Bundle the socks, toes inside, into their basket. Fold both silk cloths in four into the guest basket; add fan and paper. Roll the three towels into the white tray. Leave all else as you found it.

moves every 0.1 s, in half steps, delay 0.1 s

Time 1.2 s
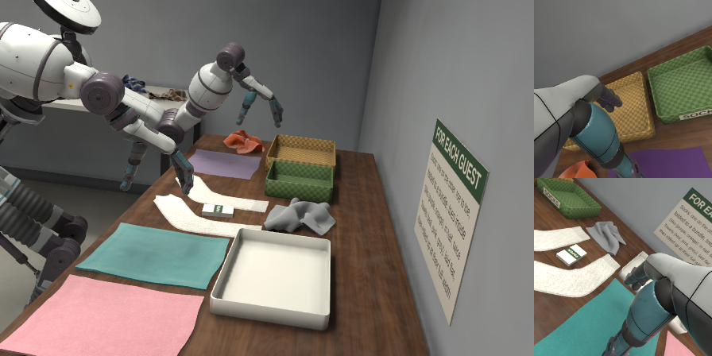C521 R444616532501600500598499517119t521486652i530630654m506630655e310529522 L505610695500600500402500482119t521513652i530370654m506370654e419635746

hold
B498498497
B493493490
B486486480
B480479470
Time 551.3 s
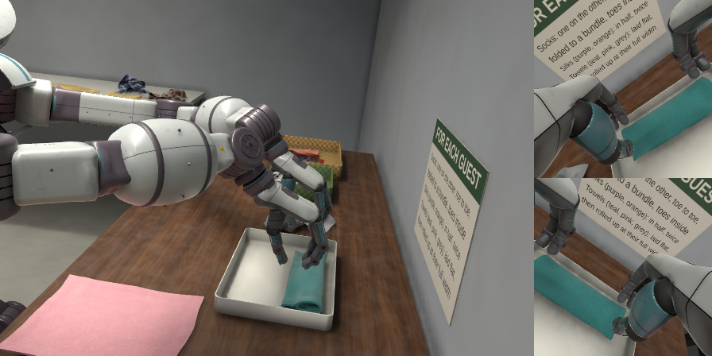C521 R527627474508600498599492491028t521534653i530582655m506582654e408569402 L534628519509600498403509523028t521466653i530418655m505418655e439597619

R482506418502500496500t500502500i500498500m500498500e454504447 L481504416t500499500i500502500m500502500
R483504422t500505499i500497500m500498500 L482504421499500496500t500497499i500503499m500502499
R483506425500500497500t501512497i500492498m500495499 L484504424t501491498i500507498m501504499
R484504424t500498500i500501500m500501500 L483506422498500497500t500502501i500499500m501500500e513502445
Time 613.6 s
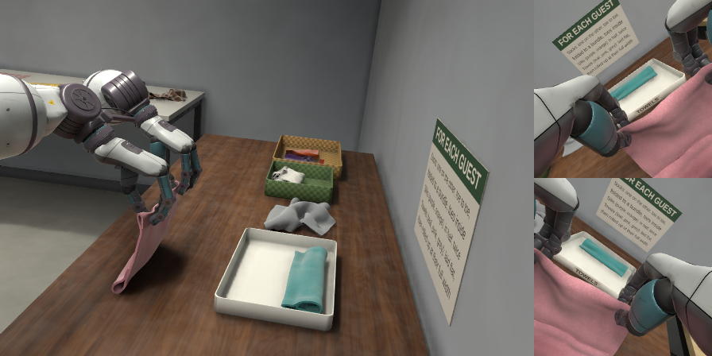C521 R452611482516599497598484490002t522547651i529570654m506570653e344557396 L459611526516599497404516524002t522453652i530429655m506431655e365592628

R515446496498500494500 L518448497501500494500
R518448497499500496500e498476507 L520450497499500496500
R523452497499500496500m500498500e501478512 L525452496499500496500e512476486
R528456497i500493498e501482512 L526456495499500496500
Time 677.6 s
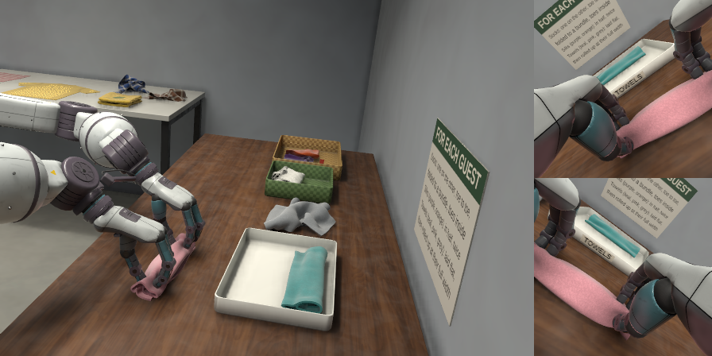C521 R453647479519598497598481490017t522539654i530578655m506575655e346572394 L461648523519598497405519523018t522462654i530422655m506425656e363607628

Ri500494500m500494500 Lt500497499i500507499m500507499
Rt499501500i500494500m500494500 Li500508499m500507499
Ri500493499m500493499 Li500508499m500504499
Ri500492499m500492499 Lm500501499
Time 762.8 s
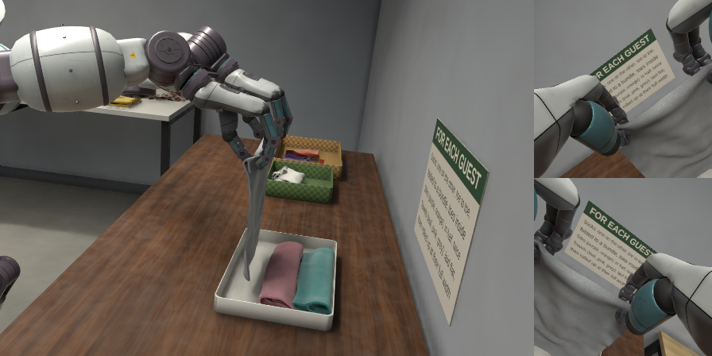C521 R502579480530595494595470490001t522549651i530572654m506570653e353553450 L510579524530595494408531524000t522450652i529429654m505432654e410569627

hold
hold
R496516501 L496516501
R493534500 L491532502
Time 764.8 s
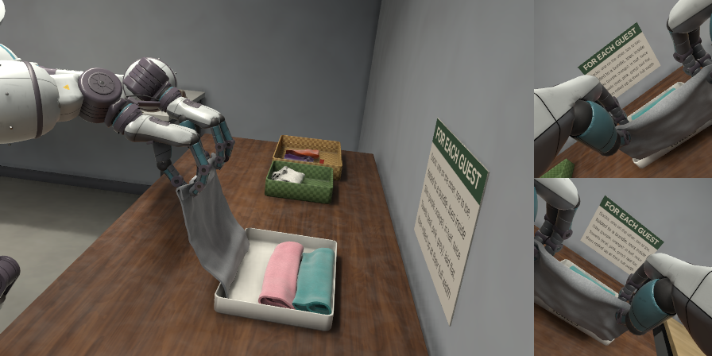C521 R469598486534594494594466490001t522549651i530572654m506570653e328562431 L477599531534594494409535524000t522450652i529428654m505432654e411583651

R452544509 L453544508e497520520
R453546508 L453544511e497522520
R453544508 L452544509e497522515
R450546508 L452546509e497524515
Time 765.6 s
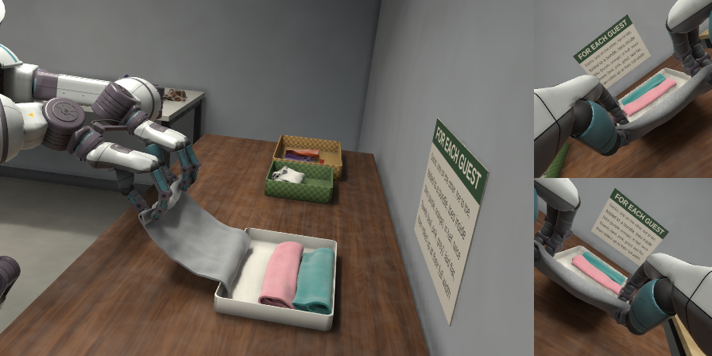C521 R448617490533594494594466490001t522549651i530572654m506570653e313571424 L456617534534594493409534524000t522450652i529428654m505432654e410594659

R453544508 L454546510
R456544508501500502500 L458542507501500502500
R458542507e478508494 L458542507501500504500
R458542507501500504500 L458544507
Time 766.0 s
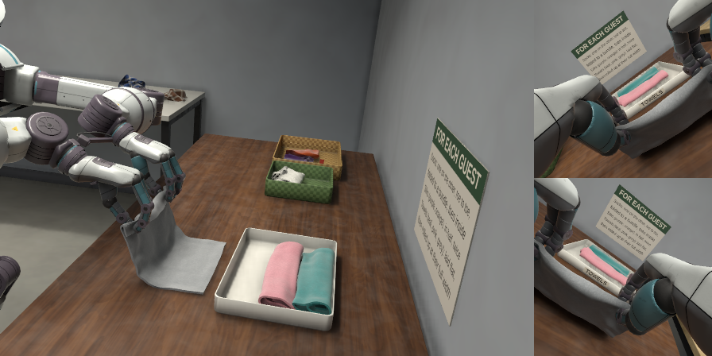C521 R440625491533594494594466490001t522549651i530572654m506570653e308575422 L448625536534594494409534524000t522450652i529428654m505432654e409598661

R460540508 L458542507501500504500e495518504
R459542509 L459542506e495516504
R458544507502500503500 L459540506
R456544506501500504500 L458544507502500503500
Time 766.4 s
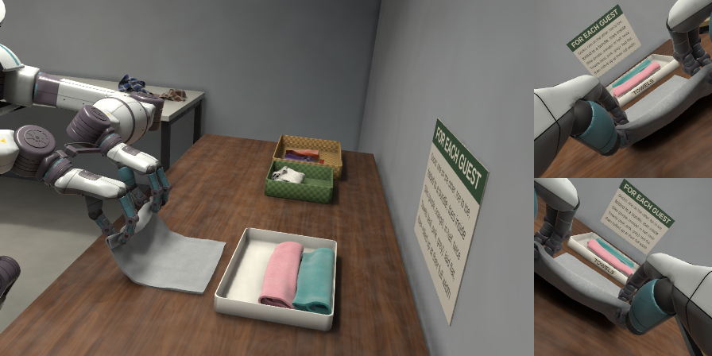C521 R430634493532595494594468490001t522549651i530572654m506570653e303577421 L438635537531595494408532524000t522450652i529429654m505432654e408604662

R453538508502500506500 L453538508502500506500
R447532510500500507500 L447534510502500509500e496520501
R443530511500500507500 L443530511502500509500e496516498
R444530510500500507500 L444530510e496518498
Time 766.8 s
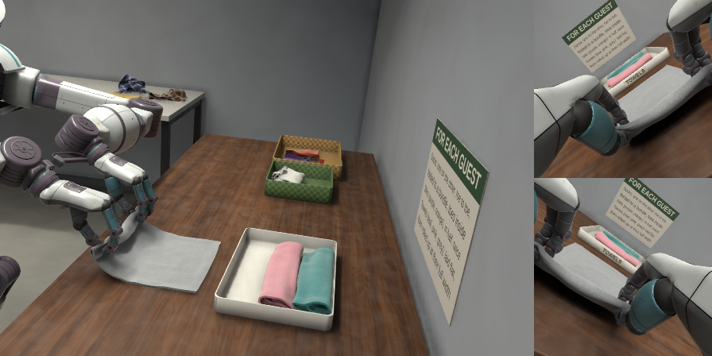C521 R422641495528596495595471490001t522549651i530572654m506570653e299580420 L430642539528596494407529524000t522450652i529429654m505432654e407608663

R452520509500500507500 L450522508502500506500e496516495
R459512506500500507500 L458512507502500506500e498510494
R462506506502500506500 L462504506502500506500e499506496
R465504507502500506500 L465504507502500506500e499506496
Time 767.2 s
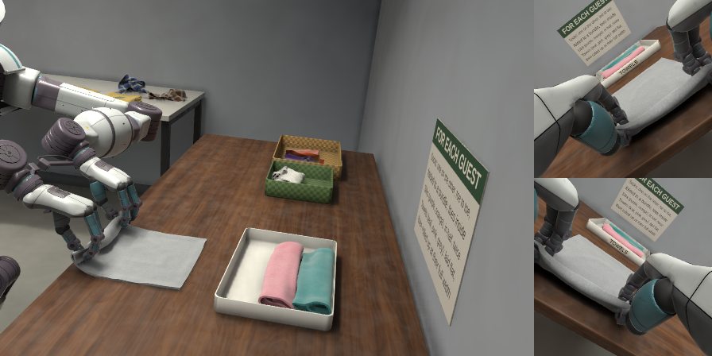C521 R410646497524597495596476490001t522549651i530572654m506570653e292581419 L418646541524597495406524524000t522450652i529429654m505432654e406612662

R478502504 L478502504e499502496
R491500502
hold
L502502499
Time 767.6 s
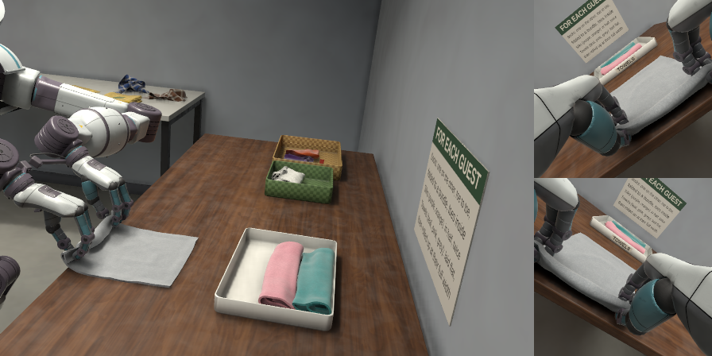C521 R406646498522597496597478489001t522549651i530572654m506570653e290581419 L414647542522597496406522525000t522450652i529429654m505432654e406612662

hold
hold
L497498500
R499498498
hold
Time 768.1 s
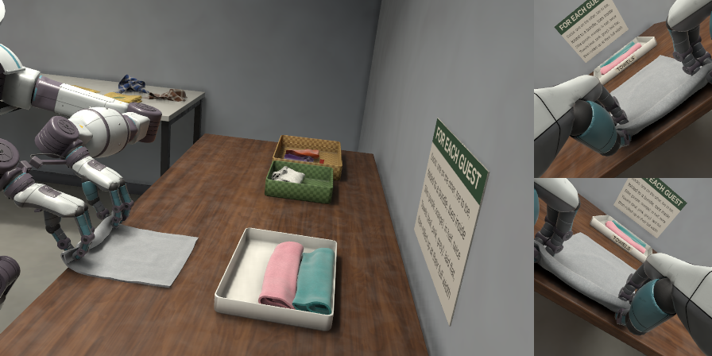C521 R406646498522598496597478489001t522549651i530572654m506570653e290581418 L414647542522598496406522525000t522450652i529429654m505432654e406612662

hold
hold
hold
R507496500502500509500 L507496500501500512500
R516494498503500520500 L513492497503500520500
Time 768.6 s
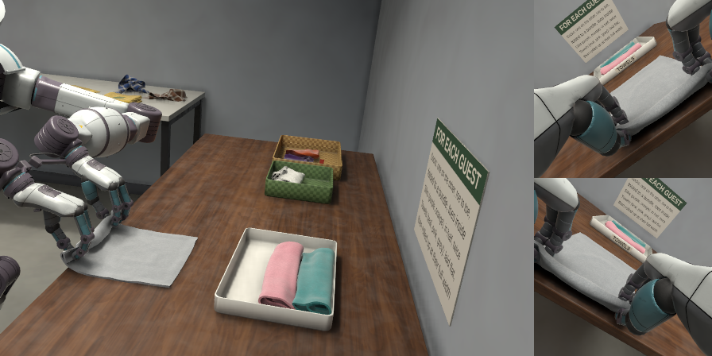C521 R406646497521598496597478489001t522549651i530572654m506570653e290581419 L414647542521598496406522525000t522450652i529429654m505432654e406612662

R520490497505500526500 L520490497505500526500
R520492497506500528500 L520492497505500526500
R518494497505500526500 L518494497502500526500e503492498
R515498496504500522500 L513498497500500523500
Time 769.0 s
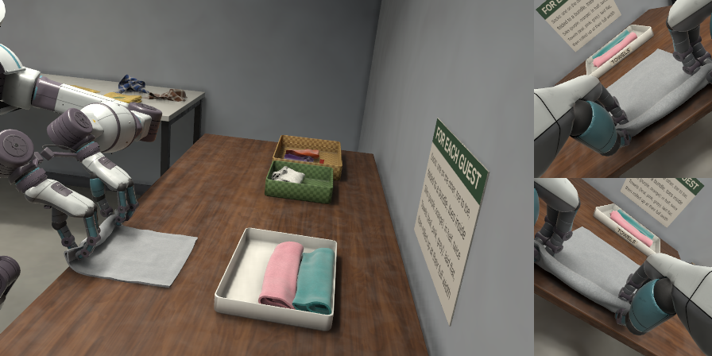C521 R409644497504600500599496489001t522549651i530571653m506569653e299577420 L417645541503600500403503525000t522451652i529429654m505432654e407611661

R513500497506500521500 L514502499501500522500
R513500497506500521500 L514500499501500522500
R515502496506500521500e534482509 L516502498501500522500
R515504496506500521500 L516502498500500520500
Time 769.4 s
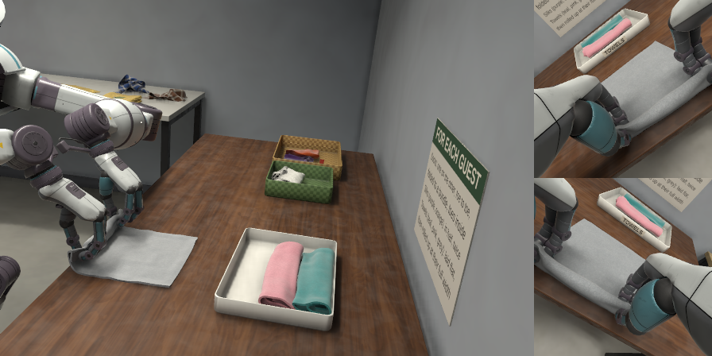C521 R411645497489599504599512489001t522549652i530571653m506569653e305575421 L419645541488599501404488525000t522451652i529429654m505432653e407611660

R515506496506500521500 L514506499500500520500
R515508496506500521500 L514508499499500521500
R515510496509500521500 L516510498500500523500
R515512496509498521500 L516510498500502523500
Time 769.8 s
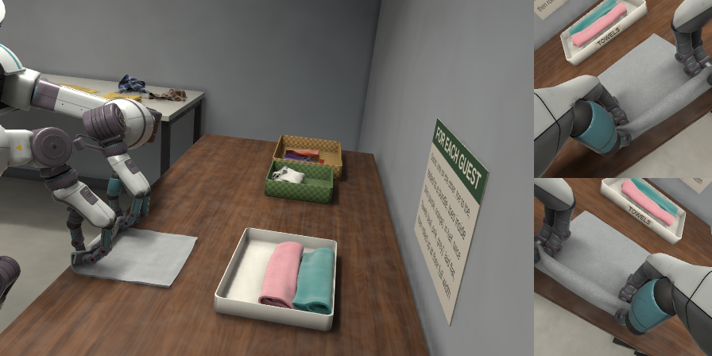C521 R413646496474596508596527490001t522549652i530571653m506569653e312573423 L421647541473596501407474525000t522451652i529429654m505433653e406613659

R514514495507498520500 L513512497499502521500
R512512496506500518500 L512514499499500518500e498506497
R507508500 L507510500499500511500
R503502500502500503500 L503502500i500507498
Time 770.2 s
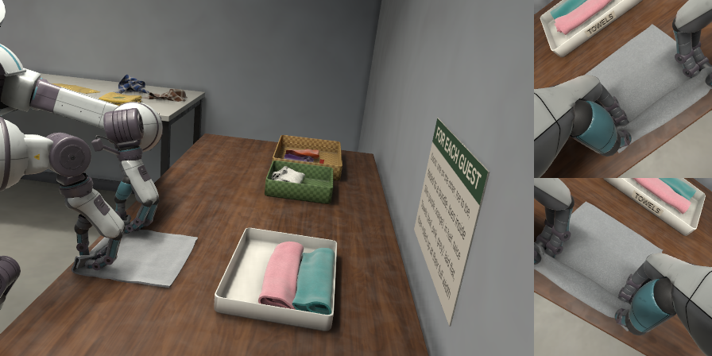C521 R415648496461591513591540493001t522549652i530571653m506569653e318573425 L423649540459591501412460526000t522451652i529429654m505433653e406614658

hold
hold
Lm501502499
Li500507498
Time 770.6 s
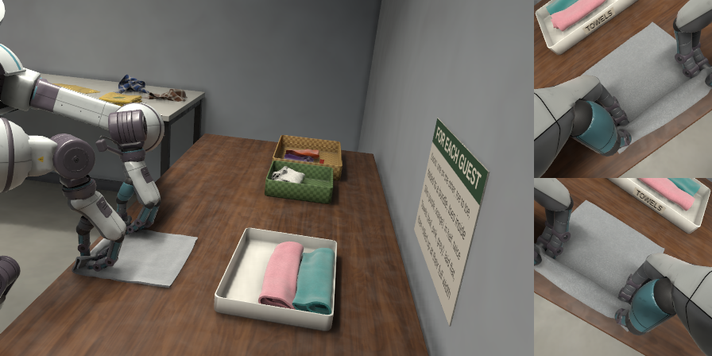C521 R415648496461591514591540493001t522549652i530571653m506569653e318573425 L423649540459591501412460526000t522451652i530430654m505433653e406614658

R500500500497500492500t500504498i499497499m500501500 L500498500500500493500t500494498i500504499m500499500
R500498500495500484500t500494501i500504501m500507501 L500496500499500483500t499505500i500496500m500492501
R497496500493502478500t499487501i500510501m500512501 L500496500499498476500t499513501i500490500m500486501
R498496501495502476500t500486501i500511501m500512501 L499496498499498476500t499515501i500488500m500486501
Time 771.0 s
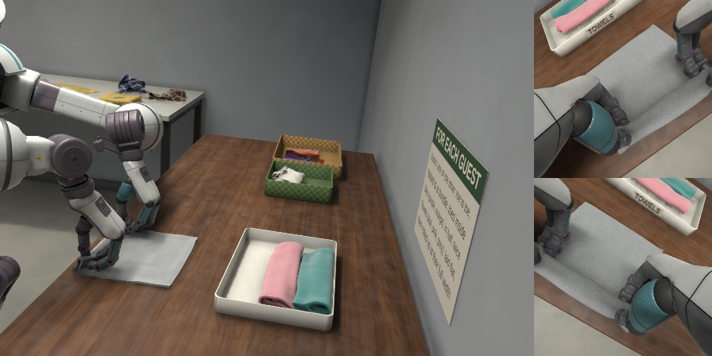C521 R416648496468594512594533492006t522546652i530573654m506573653e314574424 L424649540466594500409467526005t522453652i530428654m506429654e406614659

R503496500495502476500t500489501i500508501 L502498499497498477500m500491501
R509496498493500478500t500495501 L507498500499498478500t500505500m500497500
R509496498493500478500 L508498501499500478500t500501500i500499500
R507498500494500479500 L509496498500500477500
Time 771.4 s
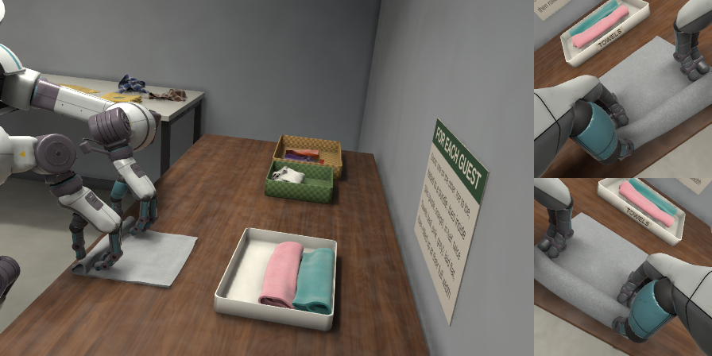C521 R417647495483598507598517490029t521533653i530582655m506582654e310576423 L425648540482598499405483525029t521466653i530417654m506418654e406613661

R507498500495502481500t500501500e484500495 L509496498499500478500e502490503
R507498500494500482500 L506496495500500480500e504490502
R509496498494500482500 L509498498499498483500e502492503
R509496498495500484500 L509496498499498483500
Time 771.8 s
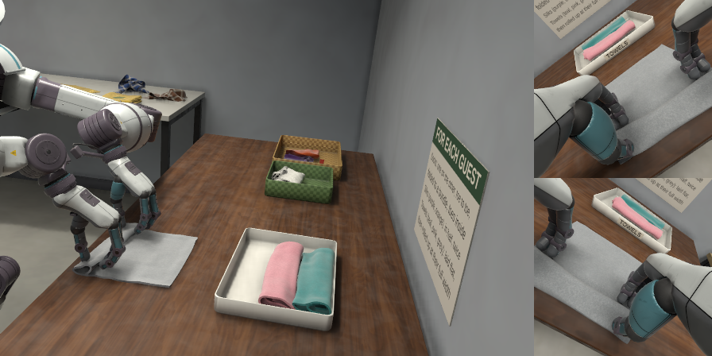C521 R419647495495600504599505489029t521534653i530583655m506582654e307576422 L427648540495600498403495525029t521467653i530417654m506418654e406612662

R513496497494500482500 L513496497499500483500
R519498498494500482500 L518498494501500482500
R517498499495500486500 L515500496502500486500
R509500498
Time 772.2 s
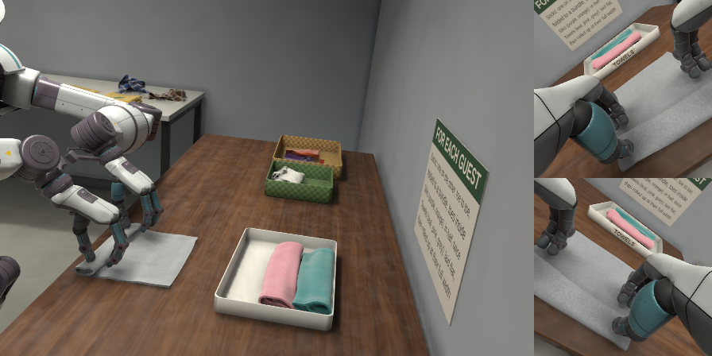C521 R423646494508600499599492489028t521534653i530583655m506582654e306577422 L431647539507600498403507524029t521467653i530417654m506418654e406611661

L503500500
hold
Rt500499500 L500498500t500501500m500499500
R500486500i500501500m500501500 L500484500499500498500
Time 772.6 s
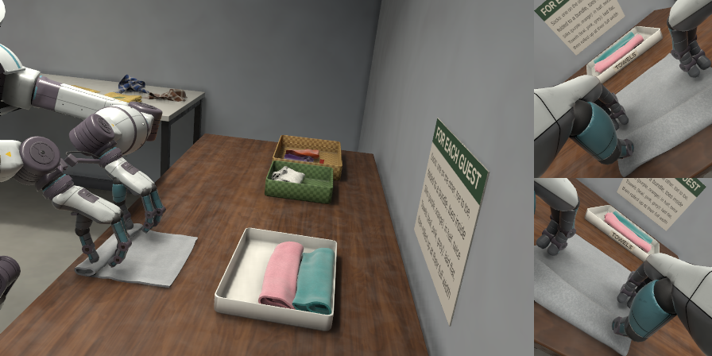C521 R424646494510599498599490489028t521534653i530583655m506582654e306578422 L432647539510599498404510525029t521467653i530417654m506418654e407610661

R500468500500500497500 L498466501499500496500
R491466502500500493500 L490466503498500494500
R478480504500500493500 L478482504498500494500e501490502
R472494506498500494500 L472496503500500493500e501494504
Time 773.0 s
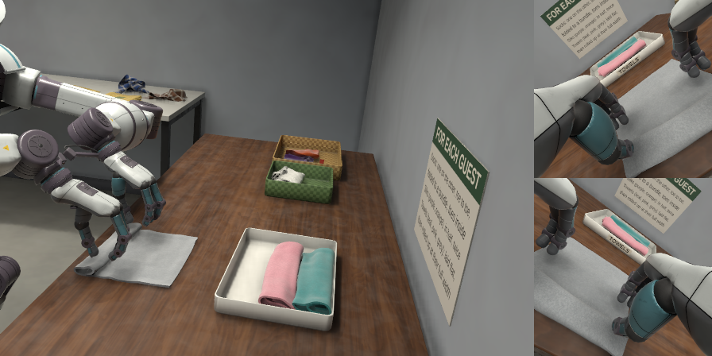C521 R423641494513599498599487489030t521533653i530583655m505583654e303577421 L431641539513599497404513524030t521467653i530417654m506417654e407609661

R474498505498500494500 L472498503500500493500
R471504505500500493500 L471502505500500493500
R469506506500500493500 L471506505500500493500
R468508504500500493500 L469510506500500493500
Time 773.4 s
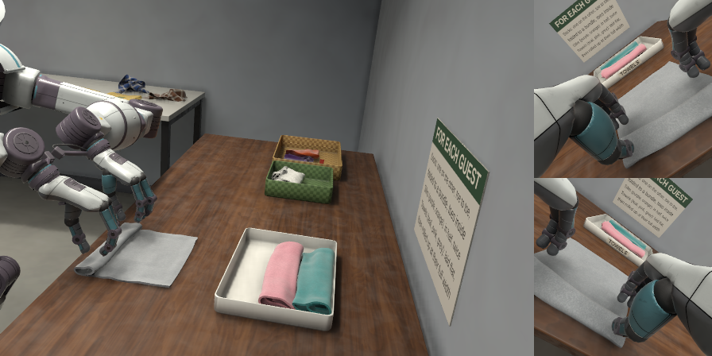C521 R417641495518598497598482489030t521533653i530583655m505583654e297579420 L425641540518598496405519524030t521467653i530417654m506417654e407609662

R469510506498500494500 L468510504500500493500
R478508504499500496500 L478508504
hold
L500502500
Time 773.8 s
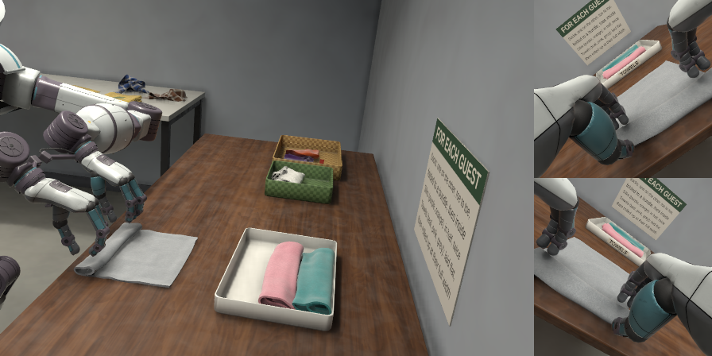C521 R412642496522597496597478489030t521533653i530583655m505583654e293580419 L420643541522597496406523524030t521467653i530417654m506417654e406611662

hold
hold
hold
R500508500 L498508501
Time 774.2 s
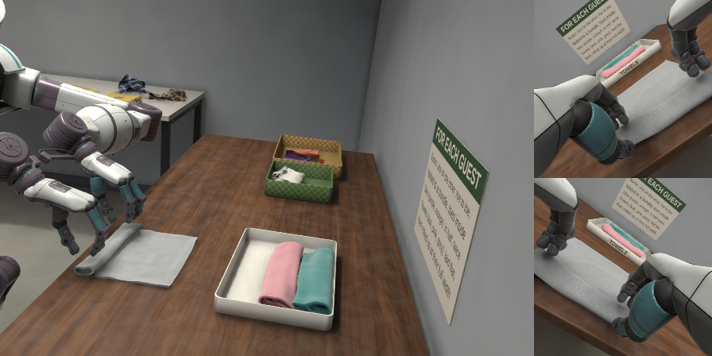C521 R412642496522598496597478489030t521533653i530583655m505583654e293580419 L420643541522597496406522524030t521467653i530417654m506417654e406611662

R497516500 L498516501e500502503
R497522500e504498502 L498520501
R497522500 L497520500
R498522501 L497524500
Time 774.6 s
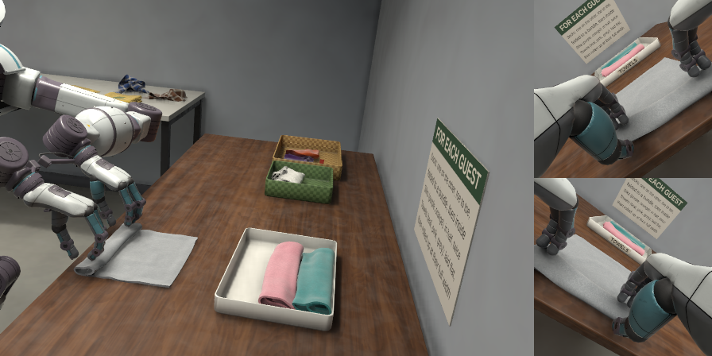C521 R412646496522598496597478489030t521533653i530583655m505583654e294580419 L420646541522597496406522524030t521467653i530417654m506417654e406612662

R498526501 L500526500
R500518500 L500518500
hold
L500504500
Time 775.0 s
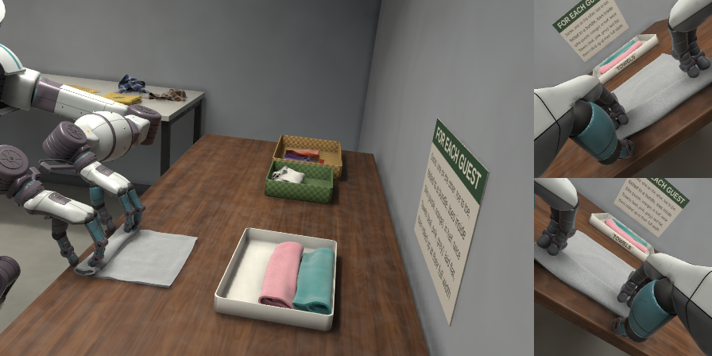C521 R412649496522598496597478489030t521533653i530583655m505583654e294581419 L419650541522597496406522524029t521467653i530417654m506417654e405614662

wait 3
R502502499
hold
Lm500500501
Lt501502501
hold
hold
Rt500504500i500495500m500497500 Lt500497500i500502501m500504500
Rt500506500i500494500m500495500 Lt500494500i500504501m500506500
Ri500494500 Li500504500m500506499
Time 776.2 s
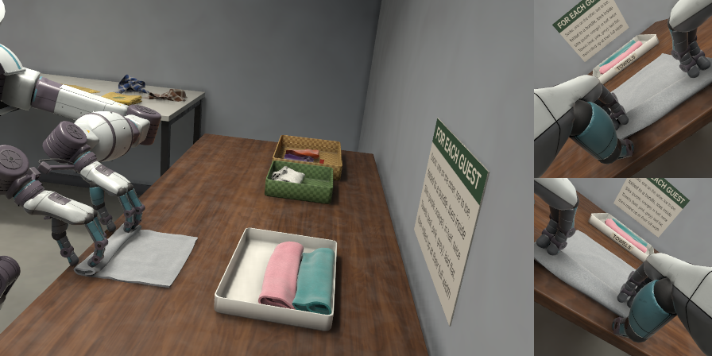C521 R412649496522598496597478489027t521535653i530582655m506582654e294581419 L419650541522598496406522524027t521466654i530418655m506418655e405614662

Rt500505500i500493500m500495500 Lt500495500i500507500m500507500
Rt500505500i500493500m500495500 Lt500495500i500507500m500506500
Ri500493499m500495500 Lt500495500i500506500m500506500
Rt500505500i500492499m500495500 Lt500495499i500507499m500507499
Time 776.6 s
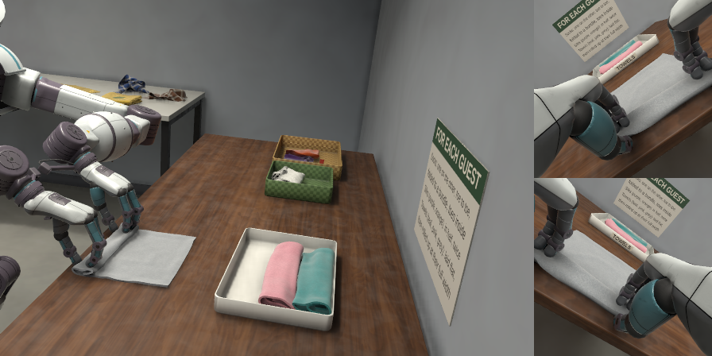C521 R412649496522598496597478489014t522541653i530574655m506576654e294581419 L420650541522597496406522524014t521459654i530425655m506425655e405614662

Rt500505500i500493499m500495500 Lt500495499i500507499m500507499
Rt500505500m500495500 Lt500494499i500507499m500506499
Rt500505500i500494500m500495500 Lt500495500i500507500m500506500
Rt499506500i500494500m500495500 Li500506500m500506500
